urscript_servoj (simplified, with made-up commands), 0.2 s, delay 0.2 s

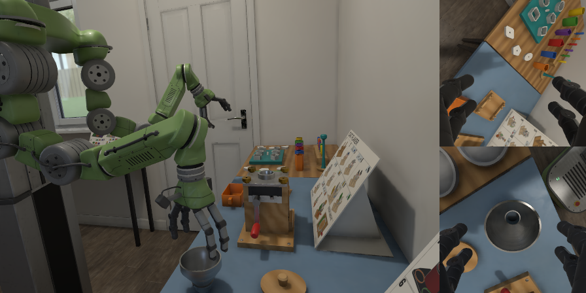R joints 12 -25 80 53 128 138 -22, 460 -277 129, 0 0 -100, -73 68 0, 112, tips 18 -65 147, 18 64 147, -18 65 147, -18 -64 147. L joints 29 -5 58 93 125 141 -55, 512 430 328, 52 27 -81, 72 38 59, 98, tips 19 57 147, 18 -57 147, -18 -57 147, -18 57 147. Torso joints 755. Base. Camera 544 -840 466, -3 98 -21, 100 1 -8
right: servoj([0.2100, -0.4404, 1.3943, 0.9299, 2.2264, 2.4131, -0.3765])
right: rq_move(28)
right: set_thumb([0.018, -0.065, 0.147])
right: set_index([0.018, 0.064, 0.147])
right: set_middle([-0.018, 0.065, 0.147])
right: set_ring([-0.018, -0.064, 0.147])
left: servoj([0.4995, -0.0935, 1.0160, 1.6192, 2.1902, 2.4684, -0.9656])
left: rq_move(57)
left: set_thumb([0.019, 0.057, 0.147])
left: set_index([0.018, -0.057, 0.147])
left: set_middle([-0.018, -0.057, 0.147])
left: set_ring([-0.018, 0.057, 0.147])
set_torso([0.755])
set_base([0.000, 0.000, 0.0000])

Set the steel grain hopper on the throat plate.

right: servoj([0.2077, -0.4439, 1.3820, 0.9430, 2.2350, 2.3993, -0.3607])
right: rq_move(27)
left: servoj([0.4996, -0.0893, 1.0304, 1.6104, 2.1759, 2.4872, -0.9799])
set_torso([0.750])
set_base([0.000, 0.000, 0.0003])
